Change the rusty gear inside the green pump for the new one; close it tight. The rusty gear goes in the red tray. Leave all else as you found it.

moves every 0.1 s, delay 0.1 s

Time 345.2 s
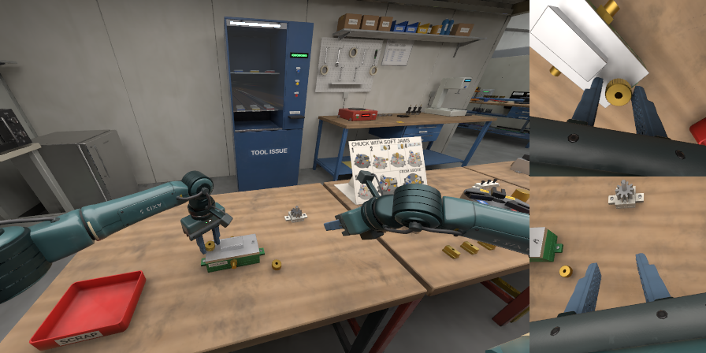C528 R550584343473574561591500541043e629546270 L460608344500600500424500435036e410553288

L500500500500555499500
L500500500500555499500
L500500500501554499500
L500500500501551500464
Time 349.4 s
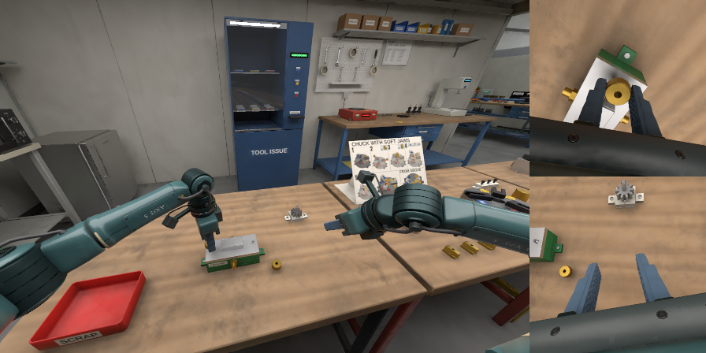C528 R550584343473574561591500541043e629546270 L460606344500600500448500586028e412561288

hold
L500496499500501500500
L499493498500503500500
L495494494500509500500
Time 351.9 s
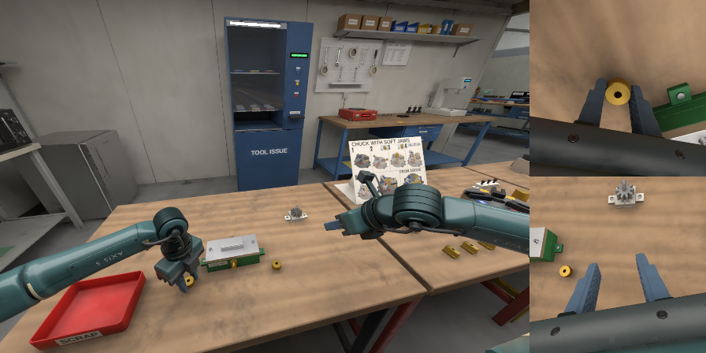C528 R550584343473574561591500541043e629546270 L448622325500600500540500592028e394567274

hold
hold
hold
hold
R493501500500501500500 L500494500
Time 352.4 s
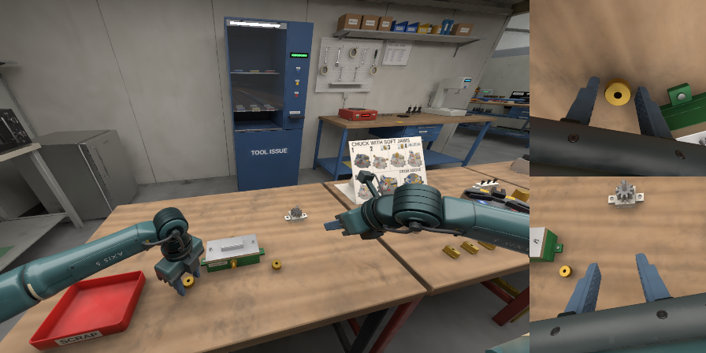C528 R550584343473574561591500541043e629546270 L448623325500600500540500592044e394567274

R481502500500502500500 L500483500
R467503500499503499500e481512539 L498472500
R455504500499504499500e470514552 L495467498
R448504500500504499500 L491469497501503502500
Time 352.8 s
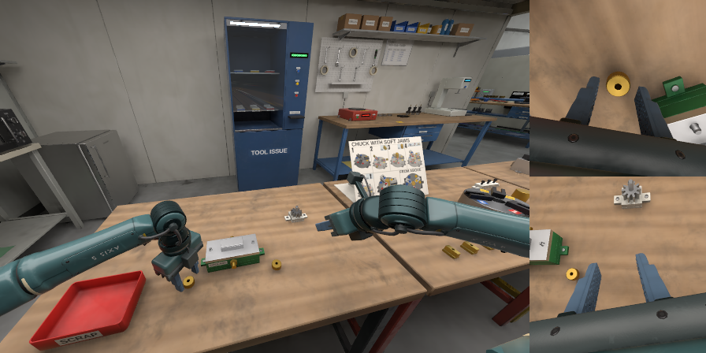C528 R543585343474575561592500538043e625549279 L448616325500600500540500591044e393564274

R445504500500503500500 L487476496503509505500
R445504500500503500500 L484482495504514507500
R445504500500504500500 L480486493504515508500
R444504500499504500500e441509537 L478487493505516508500
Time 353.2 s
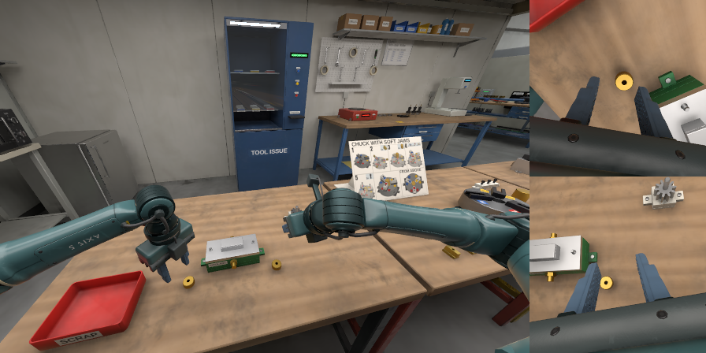C528 R519587343478575562594500533043e605557302 L443605323494600504551500586044e390558272

R444504500499503500500e439504530 L477488493506516508500
R444504500500503500500 L477487493507515507500
R444505500500503500500 L478488493507515507500
R450511501500503500540 L478488493507515507500
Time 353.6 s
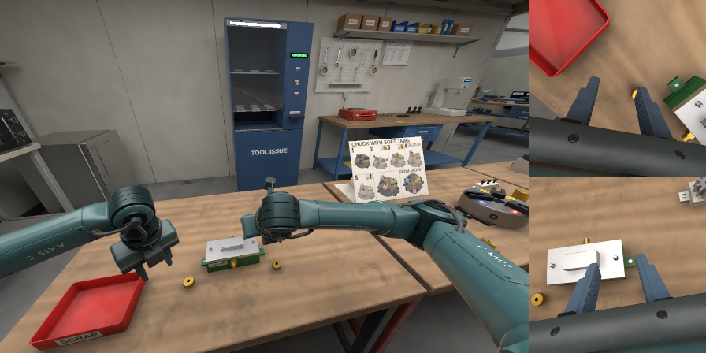C528 R495589343482576563596500527043e579560316 L433599320484598516569500572044e383554266

R461520504500503500540 L478487494507515506500
R475525505499503500540 L479487494508515505500
R488524505499503500532 L479488494508515505500
R497517503 L480488494508516505500
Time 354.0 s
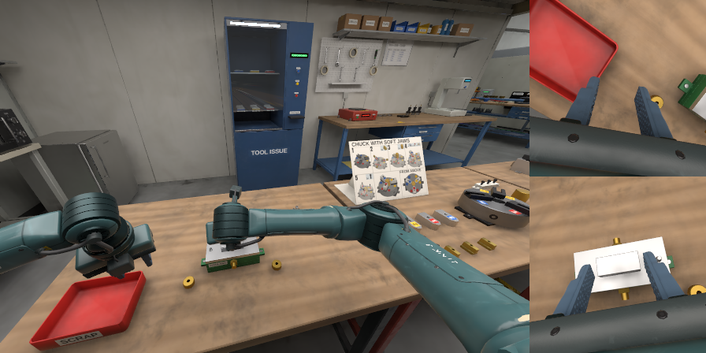C528 R478597345486577563597500522065e560564318 L423594317480593531584500554044e376551255

R500507501 L481488494509516504500
L483489495509515503500
R500500500 L486491496509515503500
L489492498509515502500
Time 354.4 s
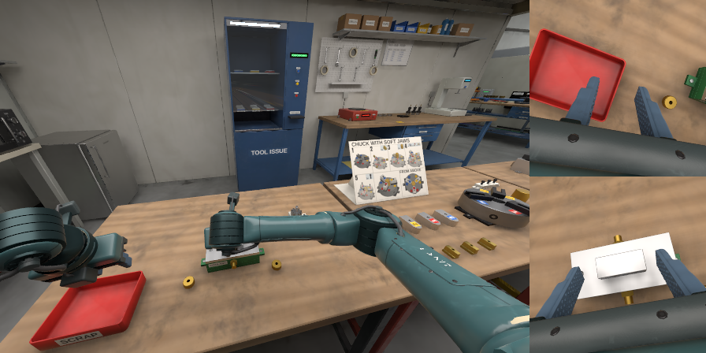C528 R477601345487577563598500521088e559566317 L415589314484587547594500533044e369548239

L491493498510515501500
L493493499510515501500
L495495499510515501500
L497497500508512500500
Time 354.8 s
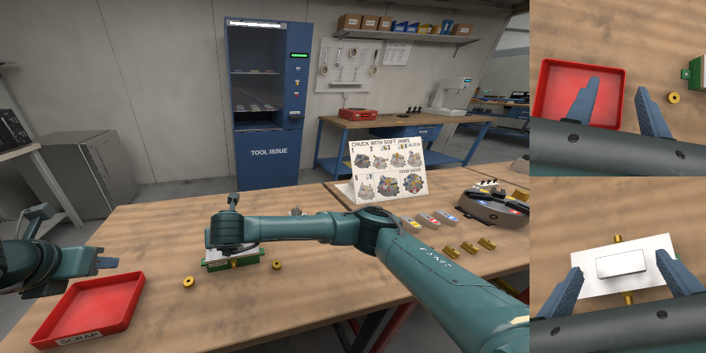C528 R477601346487577563598500521088e559566317 L411585314494579561599500511044e367546222

L499498500
hold
L500500500
hold
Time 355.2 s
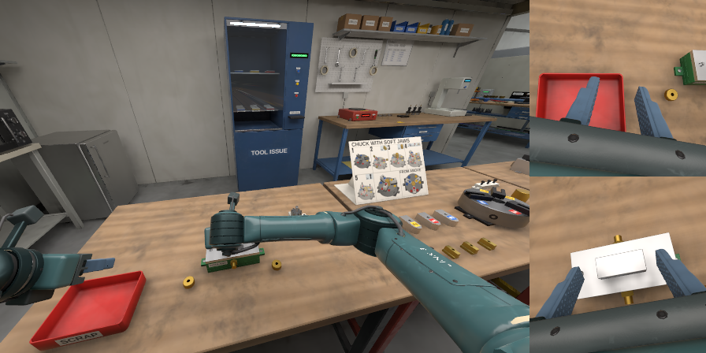C528 R477601346487577563598500521088e559566317 L410584314500574567600500500044e367545216

R500505502500501500496
R499514505
R499518506
R499515505
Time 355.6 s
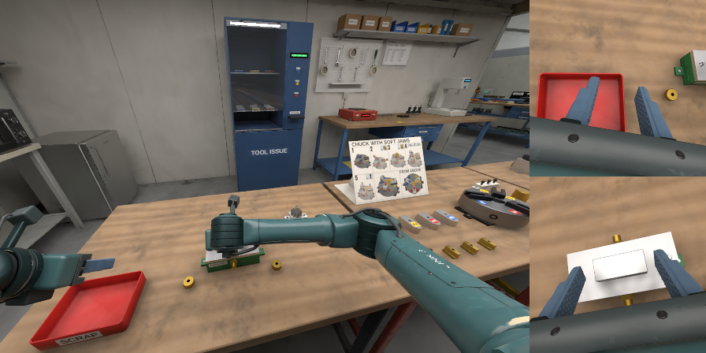C528 R477605347487577563598500520084e559567317 L410584313500574567600500500044e367545216

R500512503500501500500
R500509502
R499506502
hold
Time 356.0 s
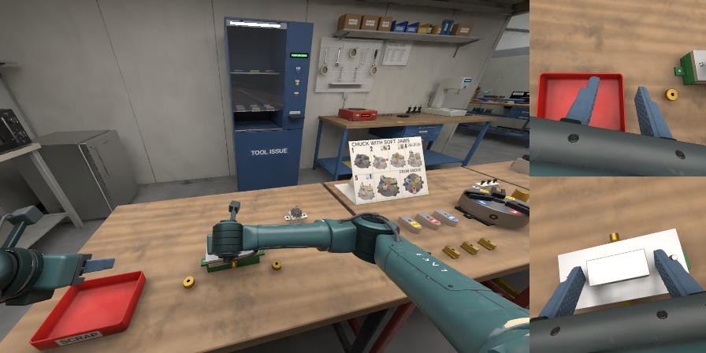C528 R477610348488577563598500519084e558570316 L410584313500574567600500500044e367545216

hold
R500500500500500500460
R500500500500500500460
R500500500500500500460
R500500500500500500460
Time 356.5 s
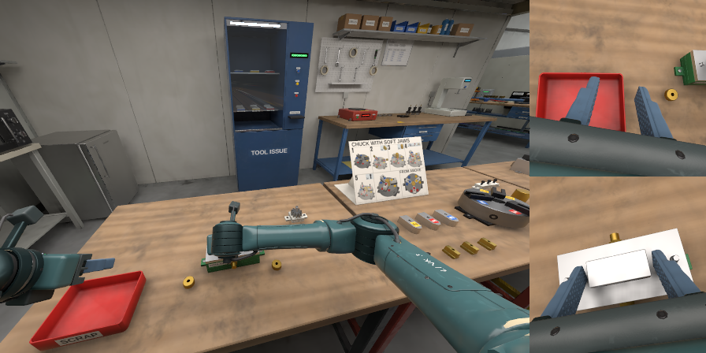C528 R476610349488577563598500519075e558570316 L410584313500574567600500500044e367545216

R500500500500500500460
R500500500500500500490
R500499500500500500490
R500492500500500500490
R500485500
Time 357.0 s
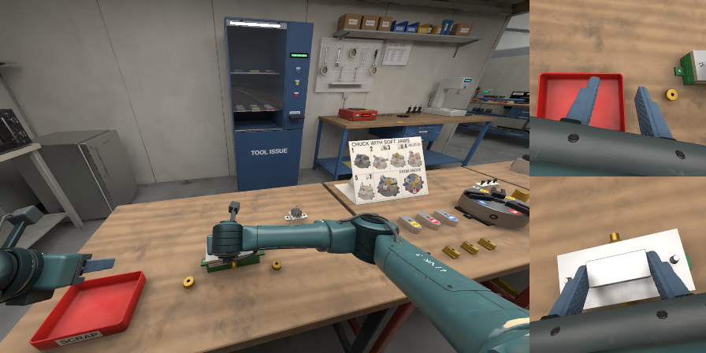C528 R476610349488577563598500519068e558570316 L410584313500574567600500500044e367545216

R500479500
R500479500
R499481505
R498485512
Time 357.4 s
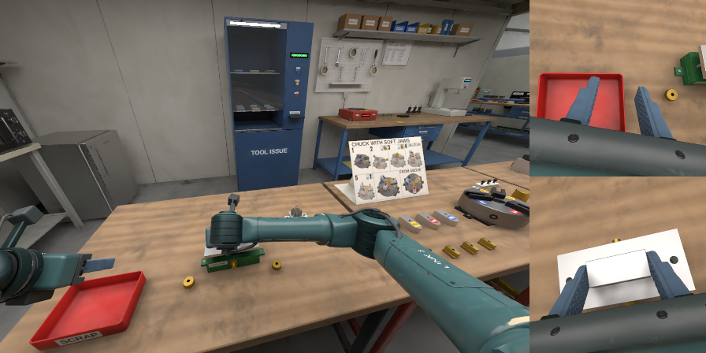C528 R477603349488577563598500519068e558567317 L410584313500574567600500500044e367545216

R497492525
R496497537e495490503
R495499547
R494501551
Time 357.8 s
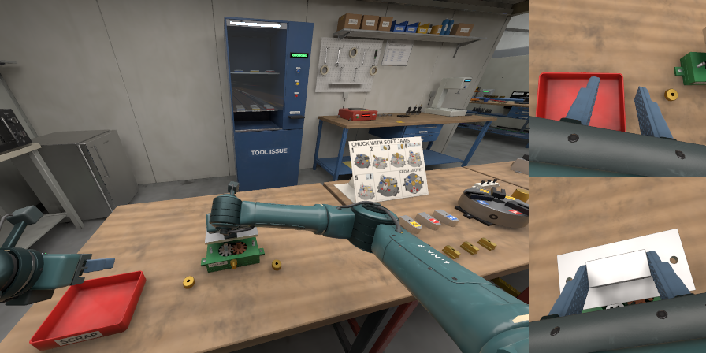C528 R475600359488577562598500519068e556563318 L410585313500574567600500500044e367545216

R495506549
R496512541
R497521526
R498529512
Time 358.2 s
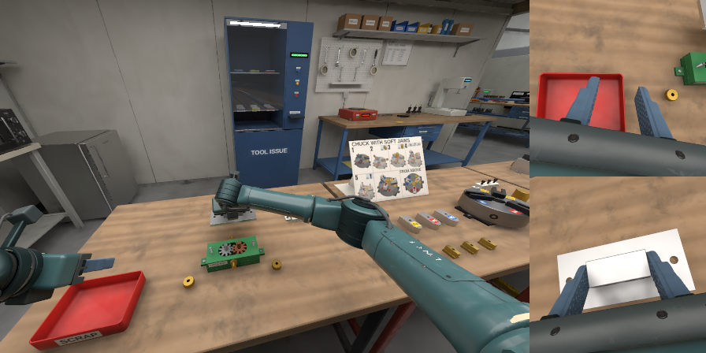C528 R473603379488577562598500519068e550562318 L410584313500574567600500500044e367545216

R499531504
R500528500
R500520499
R500513499
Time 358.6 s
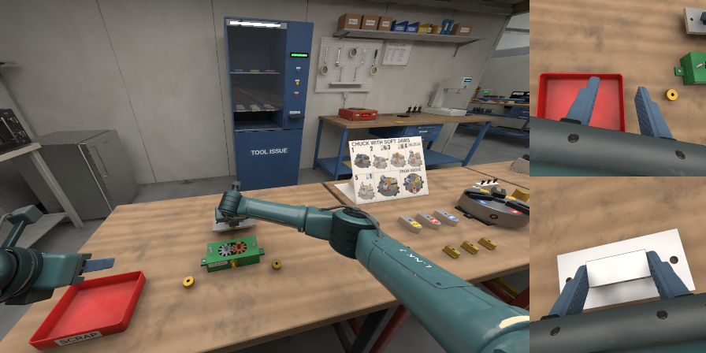C528 R473616382488577563598500519068e547567316 L410584313500574567600500500044e367545216

R500508500
R500506500
R500503499
R500500499
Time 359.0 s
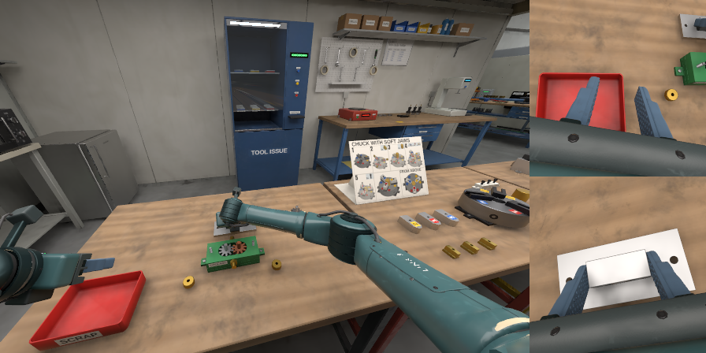C528 R473621383488577563598500519068e547569315 L410584313500574567600500500044e367545216

hold
hold
R500500500500500500518
hold
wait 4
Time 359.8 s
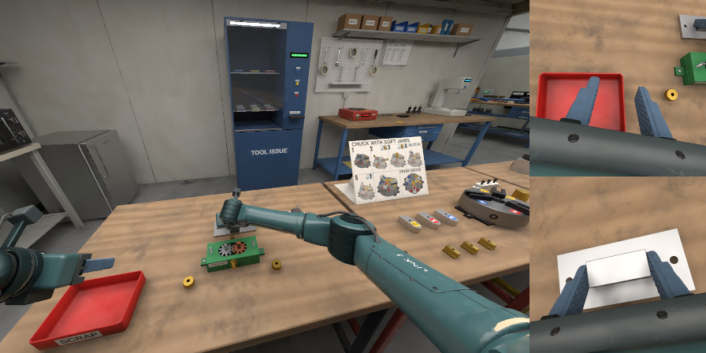C528 R473621382488577563598500519068e547569316 L410584313500574567600500500044e367545216

hold
hold
R500494499 L506500503
R501483498 L516501507500498501500
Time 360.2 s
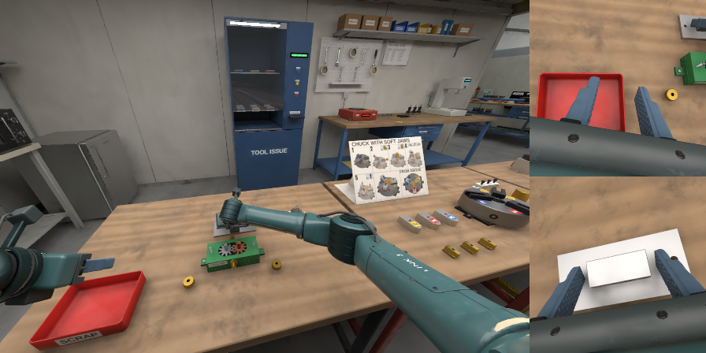C528 R473621382488577563598500519086e547569316 L410584313500574567600500500044e367545216

R503472498 L528503512499497501500
R506466497 L537504517499497500500
R515466500 L543505521499497500500e511511561
R530473504 L546505522500497500500e518510564
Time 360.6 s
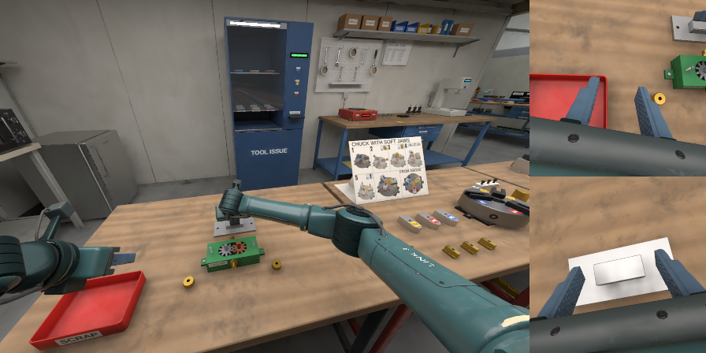C528 R474610381488577563598500519086e550565317 L421585318498575566600500503044e368549231

R542481508500501500500 L548504522500497500500e524510563
R549487510 L547504521499497500500e530510560
R551489511500501500500 L547504521499497500500e535509556
R552491512500501500500 L548505521500497500500e538507551
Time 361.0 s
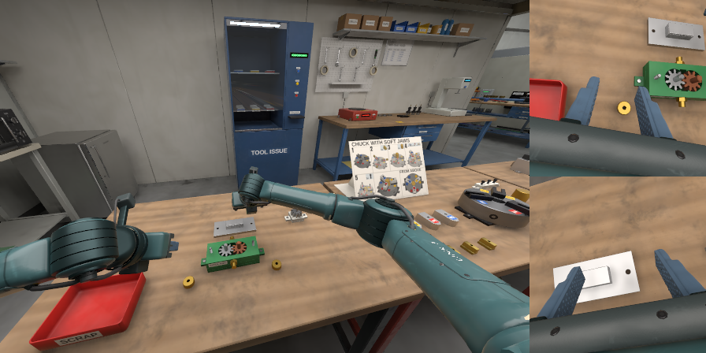C528 R490601384488577563598500518086e565561318 L441587328495575565600500508044e378554258

R552491512500501500500 L547505521500497500500
R552491511500502500500 L547505521500497500500
R552491511 L547505522500497500500
R552492512 L547506522500497500500
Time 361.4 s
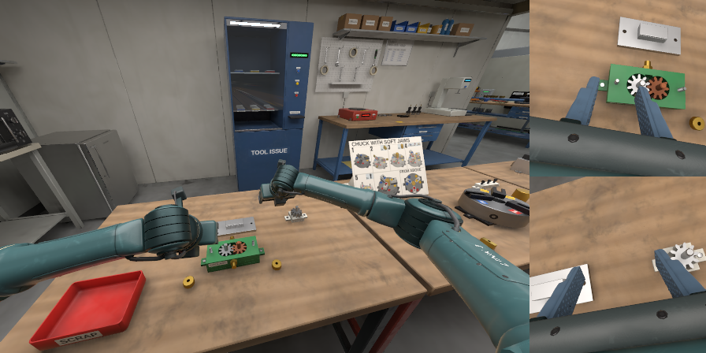C528 R513596389490577564599500516086e583559314 L462590337491576565599500513044e396556279

R547500511500501500460 L541511519500497500486
R536513510500502500460 L530520515499498500500
R522522507500502500460e509504494 L516525511499498500500
R510522504 L506523507500497499500
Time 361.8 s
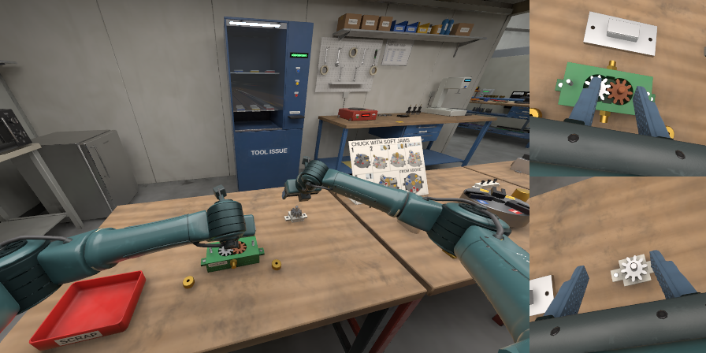C528 R533597394490577564599500515071e594558309 L479595346488576563598501518036e414560289

R502515501 L501515503
R500507500 L500506501500499500500
hold
hold
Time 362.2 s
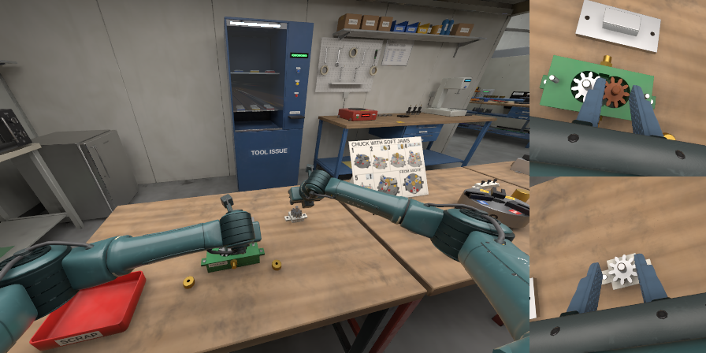C528 R536604395491576564599500514040e595560308 L481602348486577563598500521030e417563290

hold
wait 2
L500508502500500500496
L499517505
L499519505
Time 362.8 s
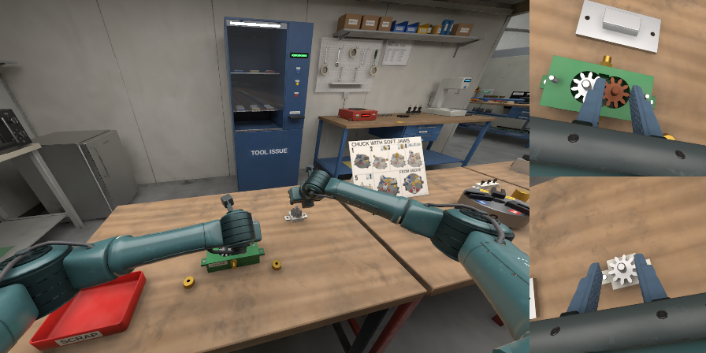C528 R536604395491576564599500514040e595560308 L481603348486577563598500521030e417564290

L500514504
L500511503
L499509502
L499505501
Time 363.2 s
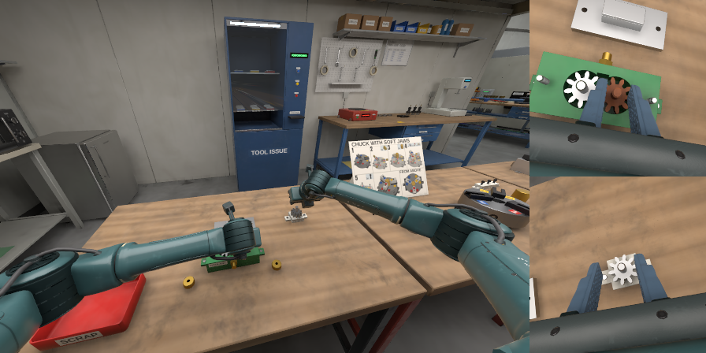C528 R536604395491576564599500514040e595560308 L480610350486577563598500521026e418567289

L499501500500499500500
hold
L501500500500500500474
hold
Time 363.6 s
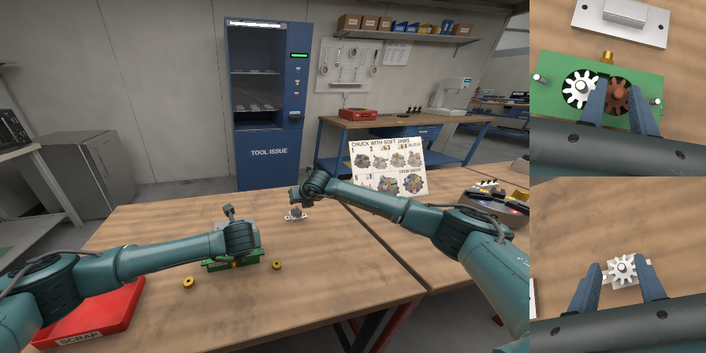C528 R536604395491576564599500514040e595560308 L480611350486577563598500522026e418567289

L500500500
hold
hold
hold
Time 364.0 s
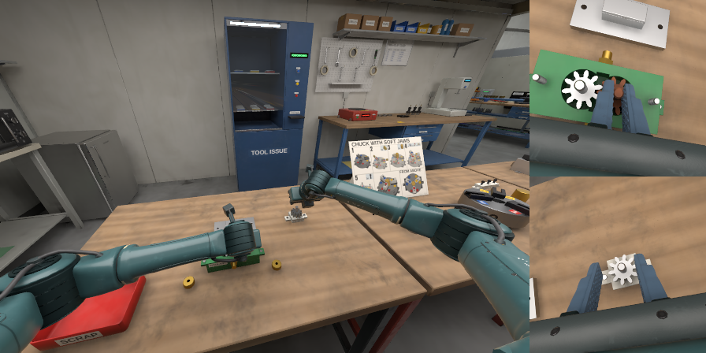C528 R536604395491576564599500514040e595560308 L480611350486577563598500521011e418567289

L500496500
L500490500
R500500500 L500485500
L500484500e499489503
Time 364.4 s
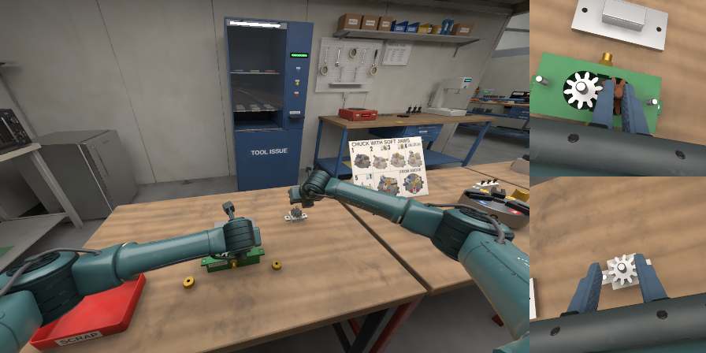C528 R536604395491576564599500514040e595560308 L480608350486577562598500521011e418566289

L500480500500499500500
L500474500500497500500
L495472497500497500500
L486475493501497500500
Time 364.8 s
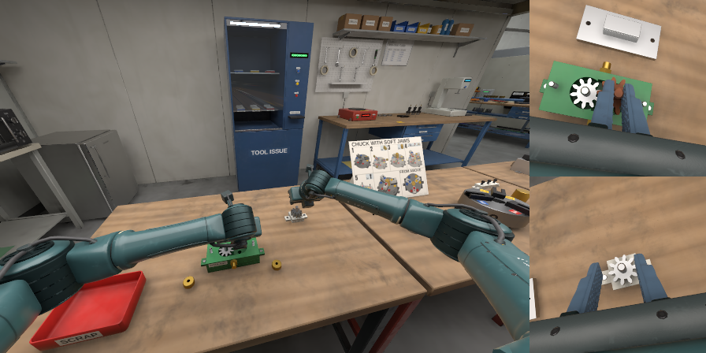C528 R536604395491576564599500514040e595560308 L480599350484577562597500524011e418562290

L473483488501496500500
L460493482500496500500
L452500478500497500500
L450503476500497500500
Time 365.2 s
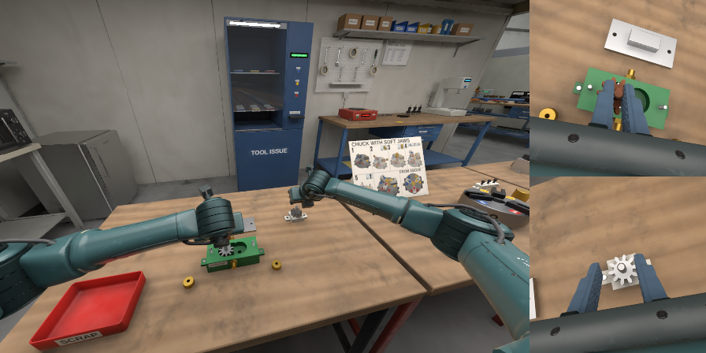C528 R536604395491576564599500514040e595560308 L466593344481576562596500529011e409559287

L450503476499496500500
L450502477499496500500
L450502476500497501500e461495461
L450502476500497501500e462491457
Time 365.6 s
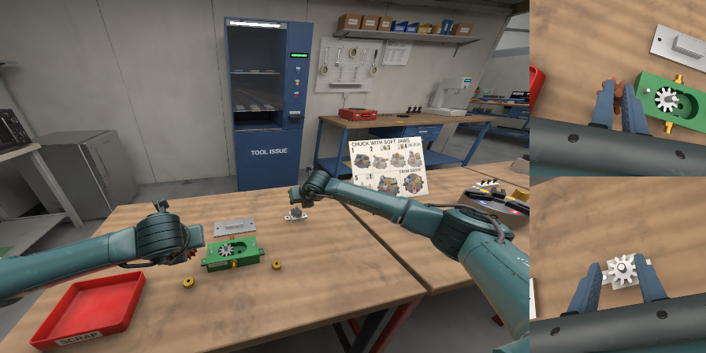C528 R536604395491576564599500514040e595560308 L445594333479577560594500534011e390559273

L450501477500496500500
L450501477500496500500
L450502476500497500500
L450502476500497500500
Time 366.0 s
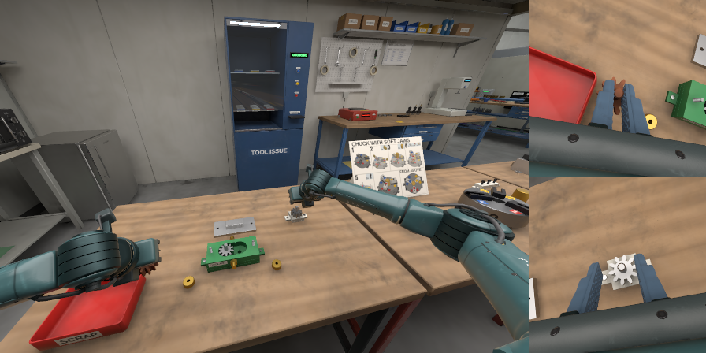C528 R536604395491576564599500514040e595560308 L423595323475576560592500538011e375556253

L452502477500496500500
L457501480500496500500
L465501483500496501500
L475501488500497501500
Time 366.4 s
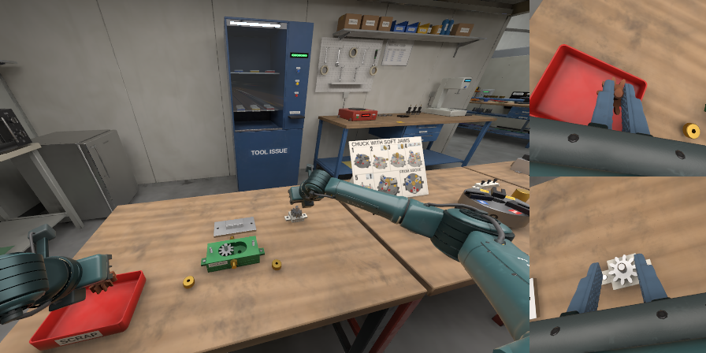C528 R536603395491576564599500514040e595560308 L403596314472576558590500543011e368551229

L485500493500498500500
L493499497
L498500499500499500500
L500500500
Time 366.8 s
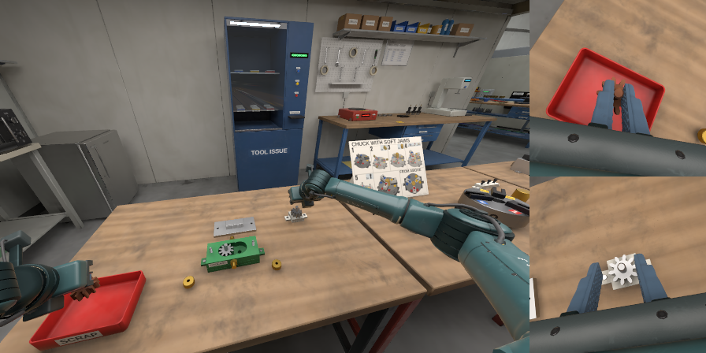C528 R536604395491576564599500514040e595560308 L398596311471576557589500545011e367549221

hold
L500506500
L500518499
L499527499
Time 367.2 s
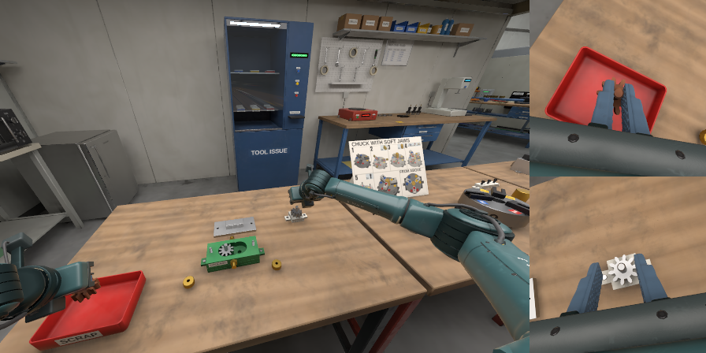C528 R536604395491576564599500514040e595560308 L397598311470576557589500546011e367549221

L499529499
L500524499
L500516499
L500510499
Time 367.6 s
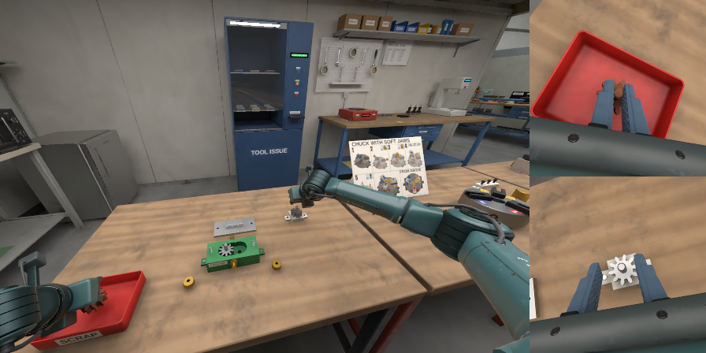C528 R536604395491576564599500514040e595560308 L397610311470576557589500546011e367552222

L500509499
L500507500
hold
hold
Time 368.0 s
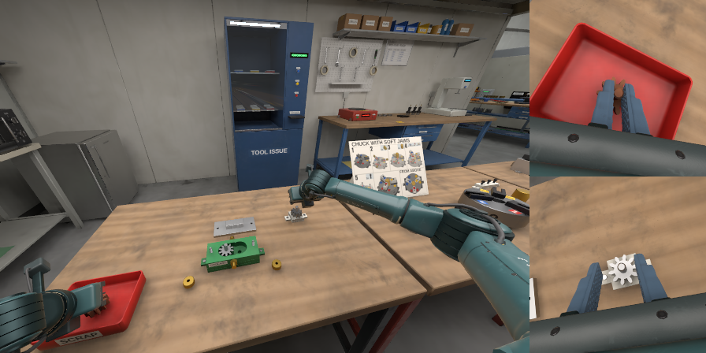C528 R536603395491576564599500514040e595560308 L397613311470576557589500546011e367553223

L500501500500500500519
hold
hold
hold
R500501500500500500490 L500498500
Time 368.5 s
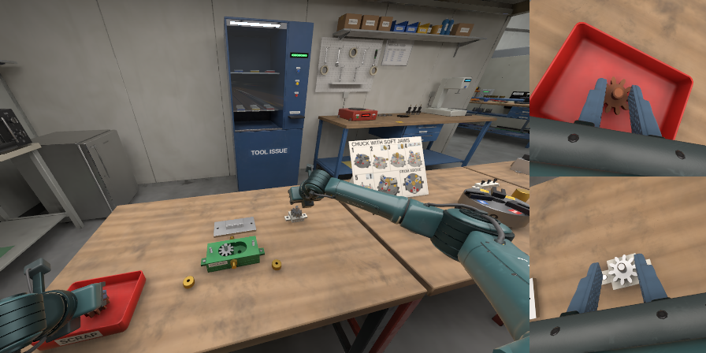C528 R536604395491576564599500514040e595560308 L397613311470576557589500546030e367554223

R500507502500499500500 L501489499
R500514503500497500500 L502479497
R500517503500496500500 L503471497
R500516503500496500500 L504466498500501500500
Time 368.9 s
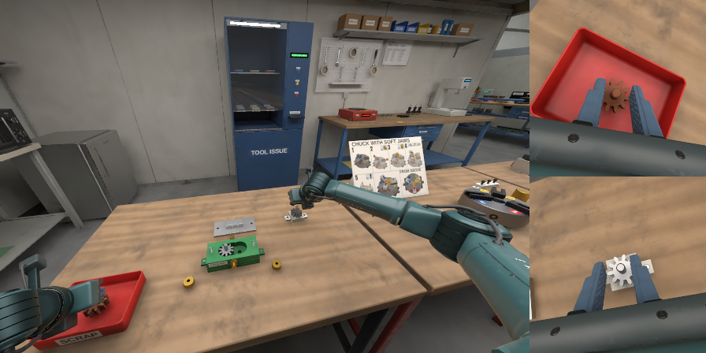C528 R536607395490577564599500516030e595561308 L398608310470576557589500546030e367552222

R500512502 L508467500500505500500
R500508502500499500500 L512470502500509500500
R500507502 L515474505501513500500
R500507501500500500470 L517478507501516500500
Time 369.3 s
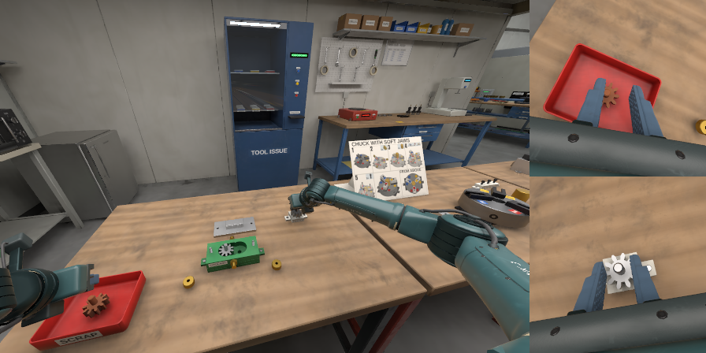C528 R536612396487577563598500520030e594563308 L401594310474576559592500539030e367549220

L517482507501517500500
R500501500 L515485506502517500500
L511489505502518500500
L509492504502516500500
